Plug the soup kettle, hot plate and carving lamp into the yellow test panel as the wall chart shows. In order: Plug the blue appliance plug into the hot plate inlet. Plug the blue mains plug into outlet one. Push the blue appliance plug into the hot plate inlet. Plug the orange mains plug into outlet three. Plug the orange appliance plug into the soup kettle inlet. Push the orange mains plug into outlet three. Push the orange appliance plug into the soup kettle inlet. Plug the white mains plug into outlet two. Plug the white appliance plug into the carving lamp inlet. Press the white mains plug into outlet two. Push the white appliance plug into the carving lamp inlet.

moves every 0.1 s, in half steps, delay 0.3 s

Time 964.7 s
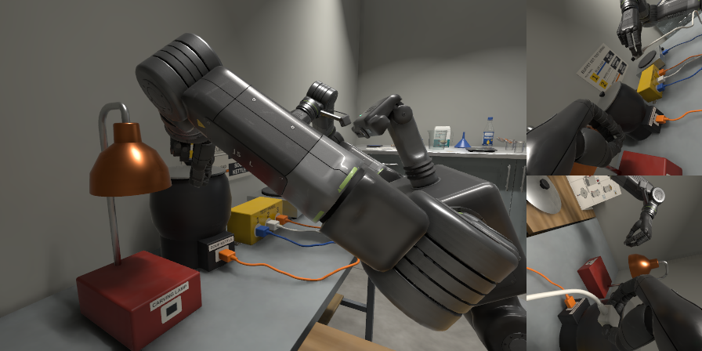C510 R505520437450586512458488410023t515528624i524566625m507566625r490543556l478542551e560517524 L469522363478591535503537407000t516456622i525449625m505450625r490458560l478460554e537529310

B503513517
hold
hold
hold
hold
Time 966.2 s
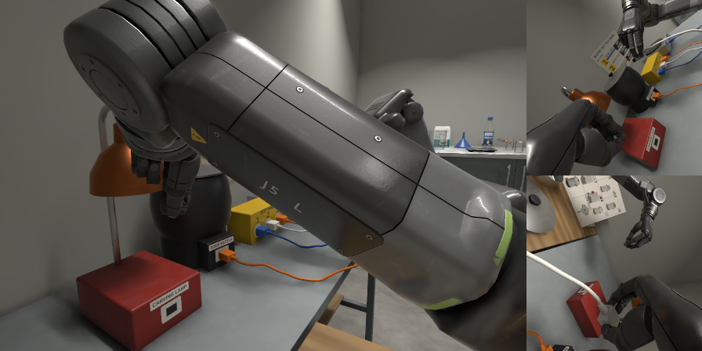C510 R496523406449586507467489406023t517527624i523567625m505565625r490543556l478542551e538517496 L468525335475591533515537408000t516456622i525449626m505450625r490458560l478460554e545530284

R457562418504512498500e467504421 L442570559511500491500
R457562418504510498500e468508413 L442570559511500493500
R457562420504510498500e470516413 L442570559509500493500e441550549
R457562420504510498500t502536484e473518405 L444572559509500493500m501500500
R455560420504510498500 L447568555509500491500
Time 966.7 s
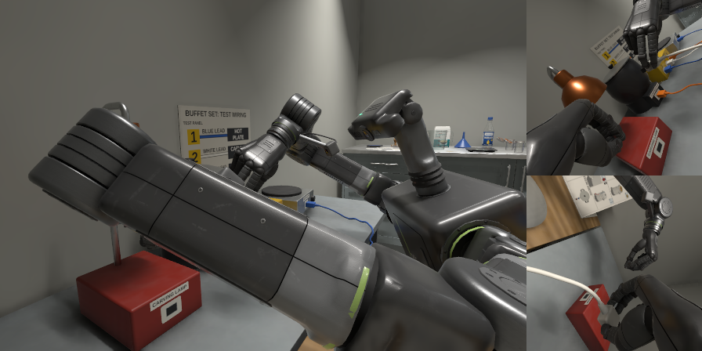C510 R486538388452587515459493409023t517528624i523567625m505565625r490543556l478542551e530517480 L455542347482590540517543412000t516456622i525449626m505450625r490458560l478460554e536536289

R457560420504510498500 L454556546509500495500e455540556
R463556424502510500500 L466542537506500497500e463536549
R466550433502508500500 L478530526504500496500
R474536451502506500500 L491512515
R483524468502504500500 L499502508
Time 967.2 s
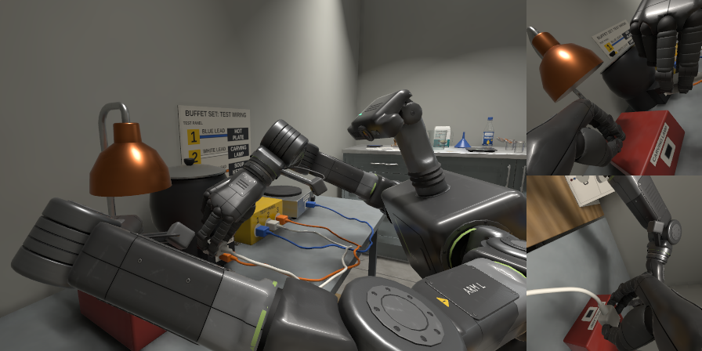C510 R475553368456587523452499413023t516528624i523567625m505566625r490543556l478542551e524521457 L441558360487587547520549415000t516456622i525449626m506450625r490458560l478460554e523546301

R491512485
hold
hold
hold
R502510502 L502504500
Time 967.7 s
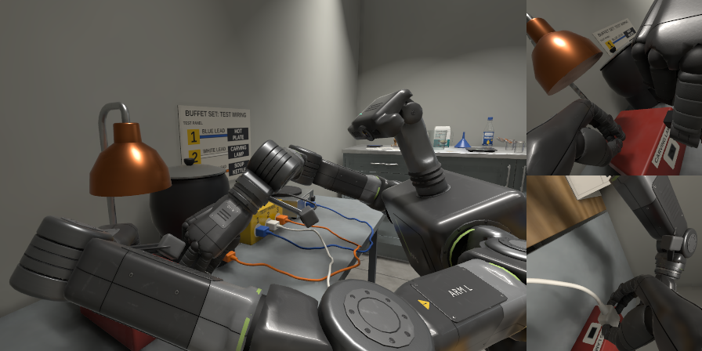C510 R470561359457587526448500415023t516528624i523567625m505566625r490543556l478542551e524526442 L439561363488587548520550416000t516456622i525449626m506450625r490458560l478460554e520549305

R498526504 L502512500m499500500
R493550507500498500500 L502520500
R491564509500496500500t502536485m500482492e487532511 L504520502
R491570509500496500500 L504518502
R491566509498496500500 L504514502
R489554511
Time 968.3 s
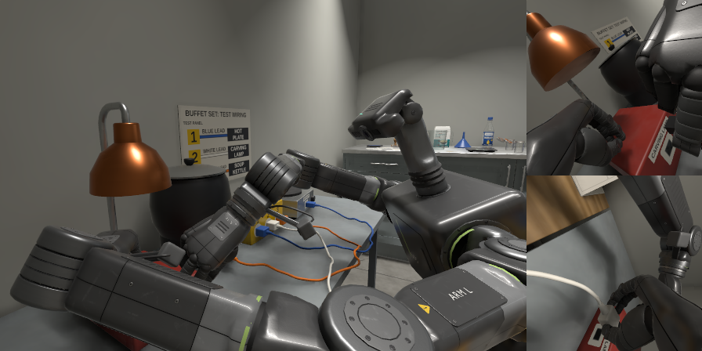C510 R469568359457586526449500414023t516528624i523567625m505566625r490543556l478542551e522529443 L439564362489587548520550416000t516456622i525449626m505450625r490458560l478460554e520551305

R485536513 L502502502
R483516514 Lm501500500
R485506515
R485500515
R489498511
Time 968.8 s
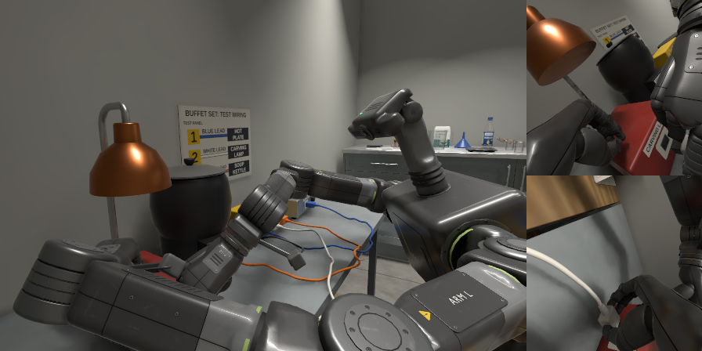C510 R465581361457587524451500413024t514527624i523566625m505566625r490543556l478542551e520536446 L439567362488587548520550416000t516456622i525449626m505450625r490458560l478460554e521553304

R489496511
R489496511500498500500
R489496513500496500500
R488496517500494502500
hold
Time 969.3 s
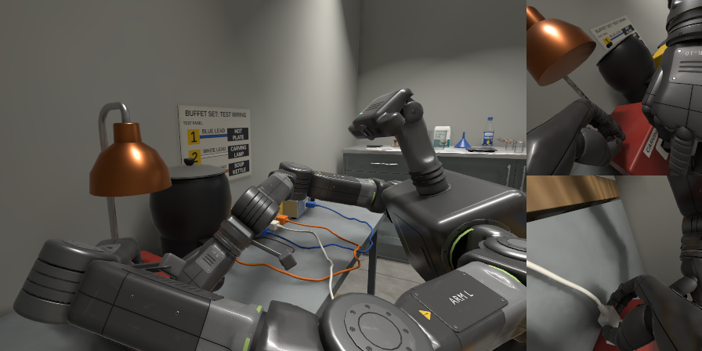C510 R462582364457587524451500413024t514527624i523566625m505566625r490543556l478542551e519538448 L439567362488587548520550416000t516456622i525449626m506450625r490458560l478460554e521553304

R489498515
hold
Lt500500499
hold
hold
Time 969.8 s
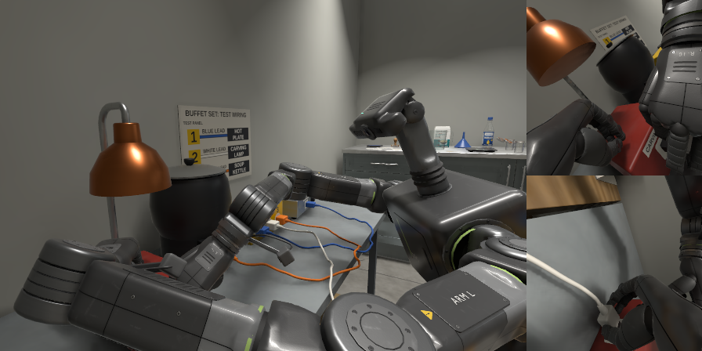C510 R461582364456587522455499411024t515527624i524566625m505566625r490543556l478542551e519539450 L439567362488587548520550416000t516456622i525449626m506450625r490458560l478460554e521553304

hold
L502498504
hold
L502498504t500499500i499502500
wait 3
R495498508 L502500502
R504498502500502500500 L502504502
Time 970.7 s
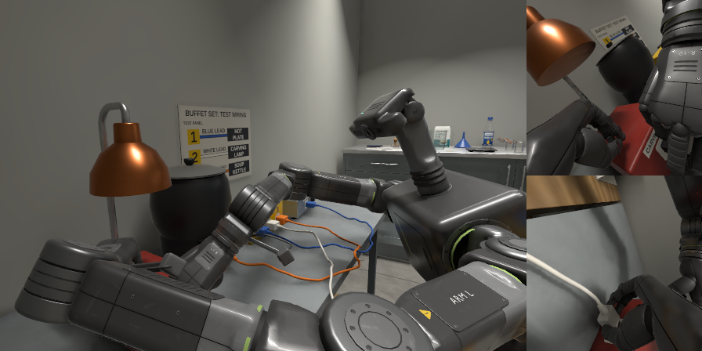C510 R461582364456587522455499411024t515527624i524566625m505566625r490543556l478542551e519539450 L439567363488587548520550416000t516457622i525449626m506450625r490458560l478460554e520553305

R510498497 L502504502
R515496493498500500500e501494492
hold
hold
hold
